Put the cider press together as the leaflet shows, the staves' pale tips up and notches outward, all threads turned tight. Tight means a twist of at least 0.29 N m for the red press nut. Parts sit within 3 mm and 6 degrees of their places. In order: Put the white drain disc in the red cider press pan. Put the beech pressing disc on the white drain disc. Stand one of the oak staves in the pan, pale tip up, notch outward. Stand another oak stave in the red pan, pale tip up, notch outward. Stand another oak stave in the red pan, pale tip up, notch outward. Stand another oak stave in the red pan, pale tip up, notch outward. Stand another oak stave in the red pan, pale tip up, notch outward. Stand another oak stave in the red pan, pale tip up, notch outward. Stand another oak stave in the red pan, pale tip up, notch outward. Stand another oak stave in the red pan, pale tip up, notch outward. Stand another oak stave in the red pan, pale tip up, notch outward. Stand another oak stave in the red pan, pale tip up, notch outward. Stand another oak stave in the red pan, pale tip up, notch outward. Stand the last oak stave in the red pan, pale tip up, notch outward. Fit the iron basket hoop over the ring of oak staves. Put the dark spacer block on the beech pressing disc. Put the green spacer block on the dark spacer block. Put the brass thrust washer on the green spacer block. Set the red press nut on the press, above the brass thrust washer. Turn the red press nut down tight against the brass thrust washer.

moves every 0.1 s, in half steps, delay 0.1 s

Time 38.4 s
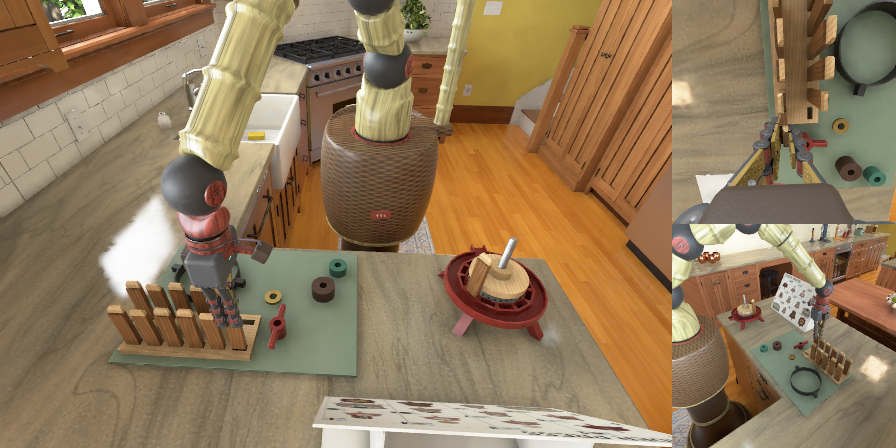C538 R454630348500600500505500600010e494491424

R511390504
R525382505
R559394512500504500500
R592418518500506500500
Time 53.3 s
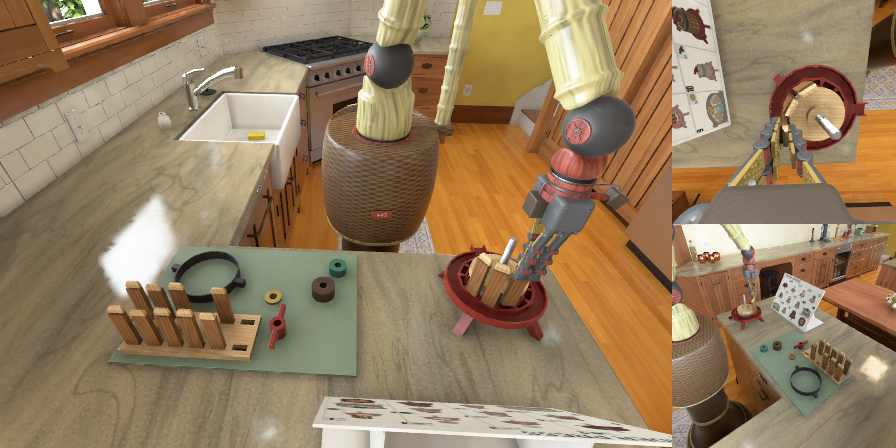C538 R592616365500600500504500600010e562472440

hold
hold
hold
R504502505
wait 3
R503502503
R504506505
R505510506
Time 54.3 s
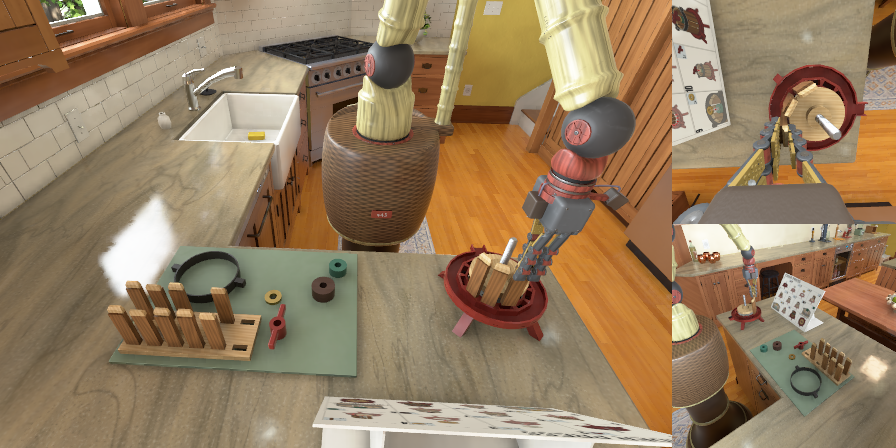C538 R592617366500600500504500600010e562472440

R505512506
R504514505
R503514503
R503512503
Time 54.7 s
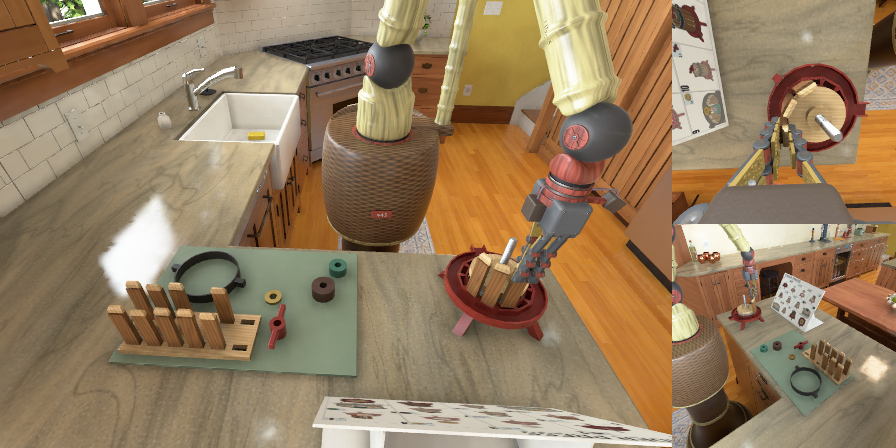C538 R592619366500600500504500600010e563473439

R503512503
R503512503
R503512503
R503512503
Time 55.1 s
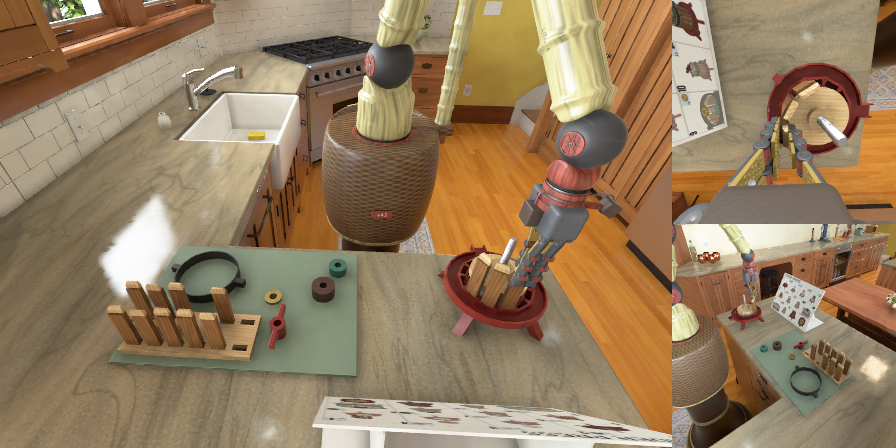C538 R592621366500600500504500600010e564475438

R503514503
R503514503
hold
R501502504
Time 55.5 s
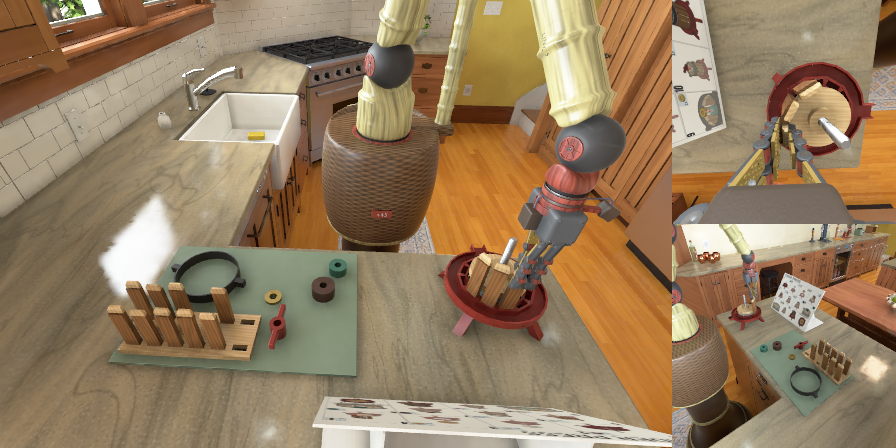C538 R592623366500600500504500600010e564476437

hold
hold
hold
hold
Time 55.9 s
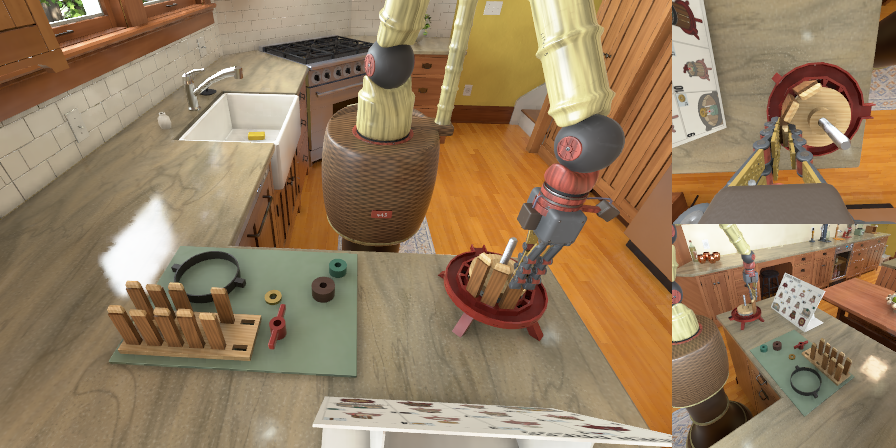C538 R592623366500600500504500600010e564475437

hold
R504502505500500500514
hold
hold
hold
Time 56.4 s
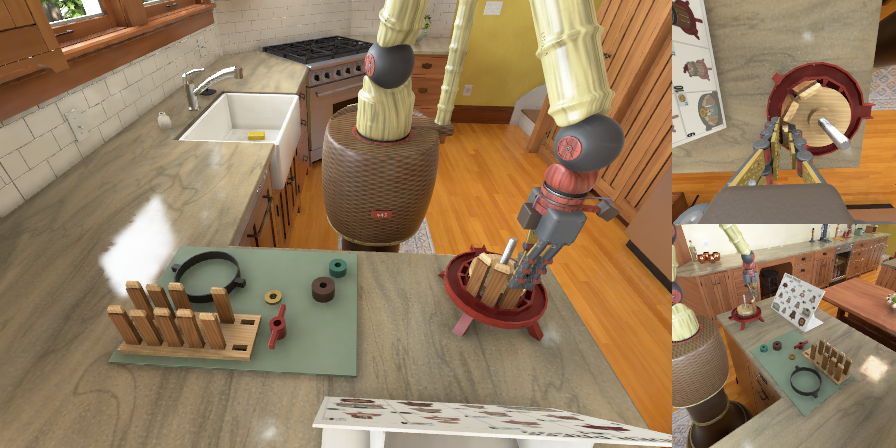C538 R592623366500600500504500600010e564475437

hold
hold
hold
hold
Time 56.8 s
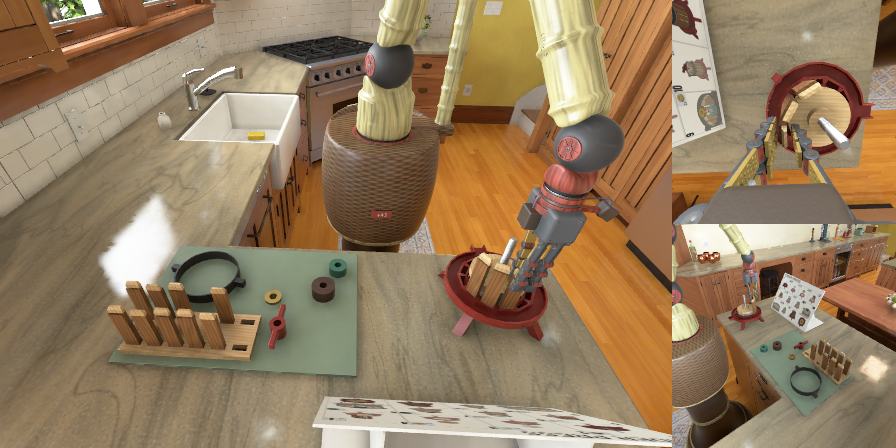C538 R592623366500600500504500600024e564475437

R503488503
R503464503
R501432502
R500402503
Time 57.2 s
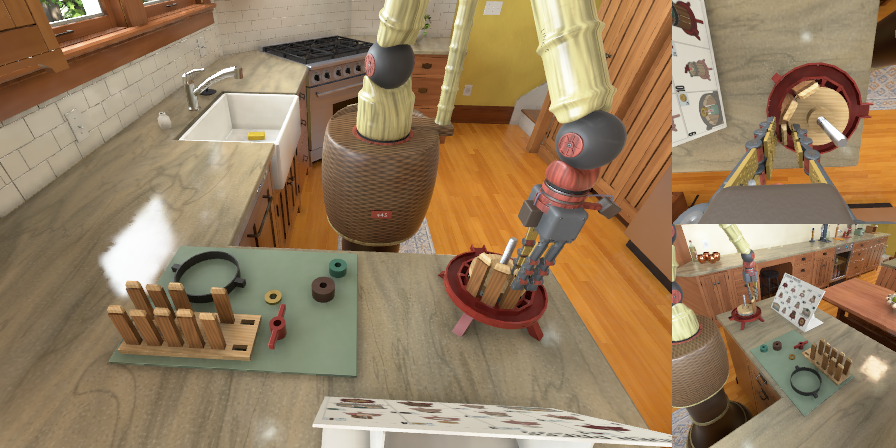C538 R592620366500600500504500600024e563474439

R477398501
R443412497
R406446492501500502504
R379478488
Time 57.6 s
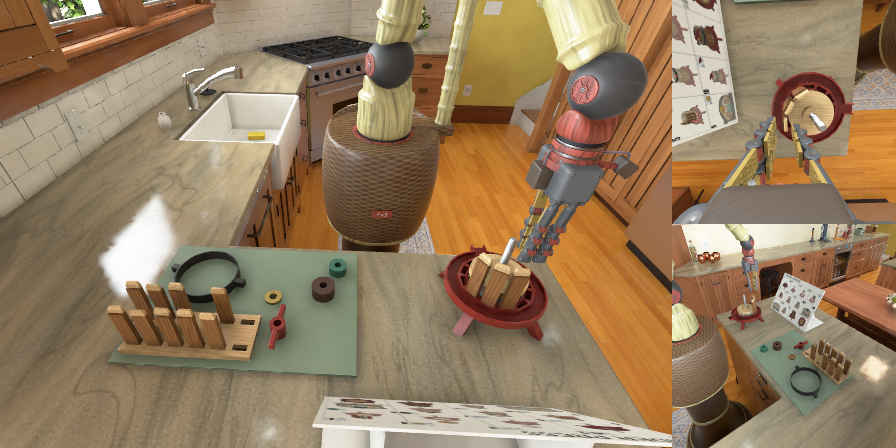C538 R587601366500600499504501600024e557465448

R366502488
R363510488
R363514490
R363514490
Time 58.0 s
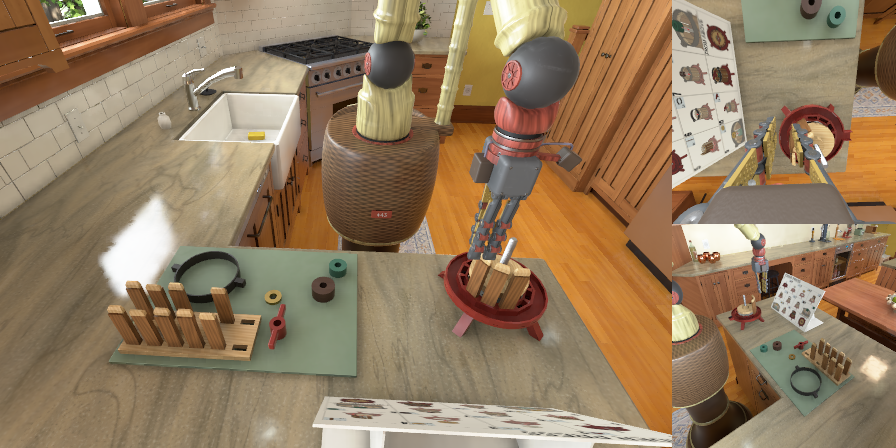C538 R561599362501600500504500600027e546462449

R363514490
R363514488
R363514488
R362514489
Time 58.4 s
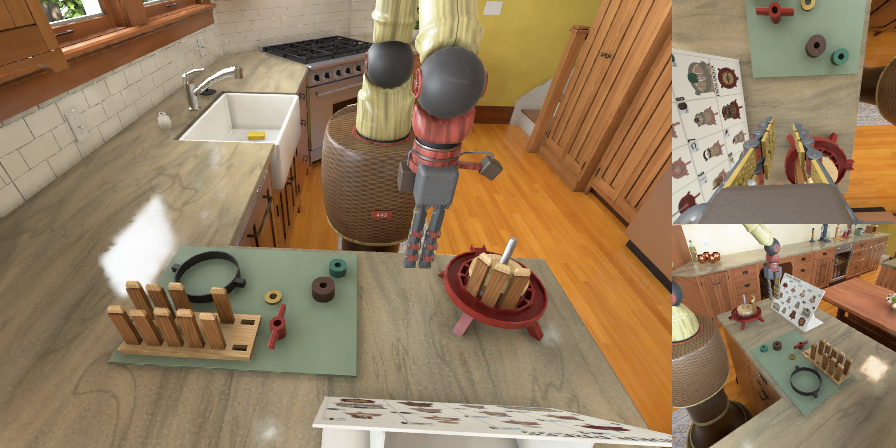C538 R533601360501600500504500600028e535463447

R362514489
R362514489
R363514490
R363514490
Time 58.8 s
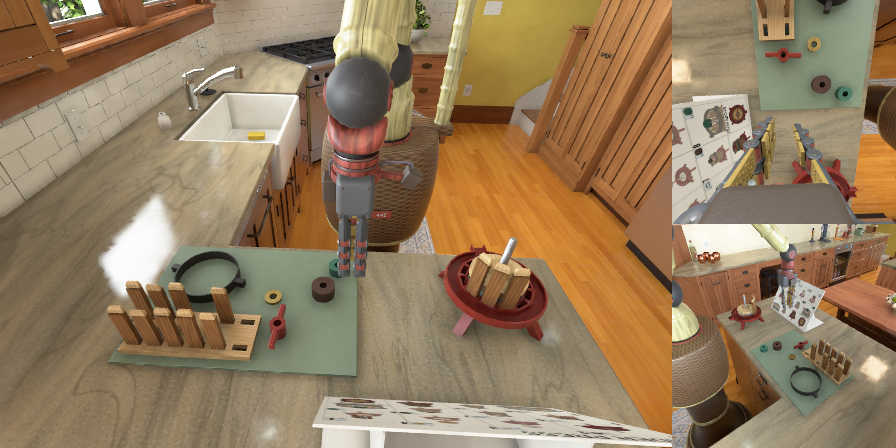C538 R505604356501600500504500600028e523467442

R362514489
R362514489
R362514489
R363516490500502503500
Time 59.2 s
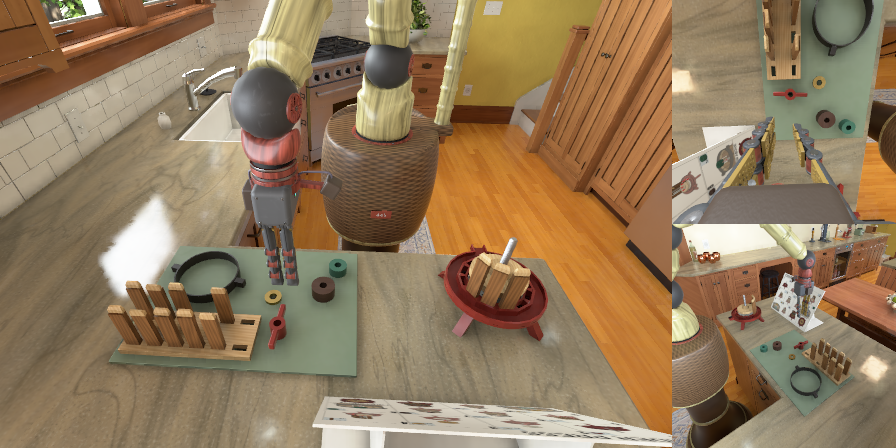C538 R477606354501600500504500600028e510472438

R363518490
R363520490
R374534491
R394554493
